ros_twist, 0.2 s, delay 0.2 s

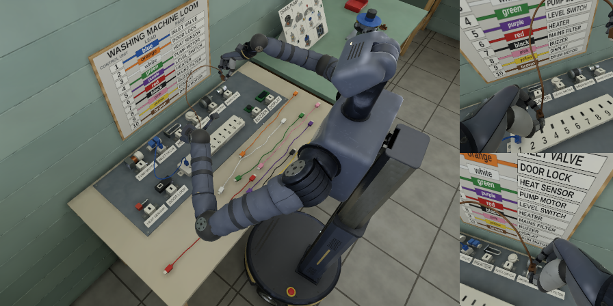R 632 -214 260, 5 43 -90, 99 -14 -1, 6, tips 16 31 124, 16 60 126, 7 45 63, -10 43 56, -22 42 51. L 568 67 157, -2 -43 -90, -100 9 -2, 5, tips 16 -33 125, 16 -62 125, 7 -45 63, -10 -43 56, -22 -42 51. Base. Camera 20 695 1194, 31 -50 -81, -83 -56 3

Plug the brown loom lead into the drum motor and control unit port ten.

right_twist: {linear: {x: 0.069, y: -0.033, z: -0.070}, angular: {x: 0.20, y: -0.03, z: 0.01}}
right_gripper: {position: 0.000}
right_thumb: {thumb_x: 0.000, thumb_y: 0.000, thumb_z: 0.000}
right_index: {index_x: 0.000, index_y: 0.000, index_z: 0.000}
right_middle: {middle_x: 0.000, middle_y: 0.000, middle_z: 0.000}
right_ring: {ring_x: 0.000, ring_y: 0.000, ring_z: 0.000}
right_little: {little_x: 0.000, little_y: 0.000, little_z: 0.000}
left_twist: {linear: {x: -0.047, y: -0.230, z: -0.025}, angular: {x: -0.22, y: 0.05, z: -0.01}}
left_gripper: {position: 0.000}
left_thumb: {thumb_x: 0.000, thumb_y: 0.000, thumb_z: 0.000}
left_index: {index_x: 0.000, index_y: 0.000, index_z: 0.000}
left_middle: {middle_x: 0.000, middle_y: 0.000, middle_z: 0.000}
left_ring: {ring_x: 0.000, ring_y: 0.000, ring_z: 0.000}
left_little: {little_x: 0.000, little_y: 0.000, little_z: 0.000}
cmd_vel: {linear: {x: 0.000, y: 0.000}, angular: {z: 0.00}}
